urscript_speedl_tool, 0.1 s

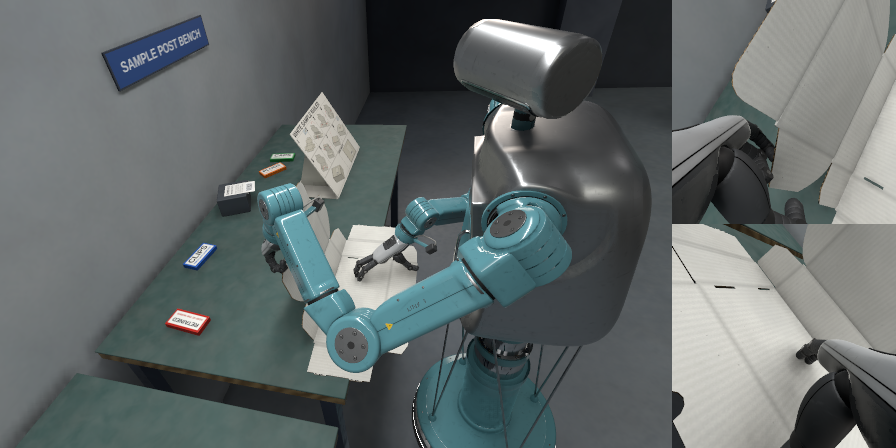R 70 804 774, 3 100 0, -99 3 -10, 96, tips 15 -37 106, 21 129 108, 5 133 106. L -162 609 609, 28 94 -20, 77 -34 -54, 30, tips 16 -16 107, 16 -78 107, 6 -43 74. Base. Camera 1604, -6 61 79, 99 10 0

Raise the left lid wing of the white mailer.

speedl(in_tool([0.000, 0.000, 0.000, 0.00, 0.00, 0.00]), a=5) # right
rq_move(0) # right
set_thumb([0.000, 0.000, 0.000]) # right
set_index([0.000, 0.000, 0.000]) # right
set_middle([-0.001, -0.011, 0.000]) # right
speedl(in_tool([0.077, 0.191, 0.047, -0.14, -0.23, 0.38]), a=5) # left
rq_move(178) # left
set_thumb([0.000, 0.000, 0.000]) # left
set_index([0.000, 0.000, 0.000]) # left
set_middle([0.000, 0.000, 0.000]) # left
set_base([0.000, 0.000, 0.00])
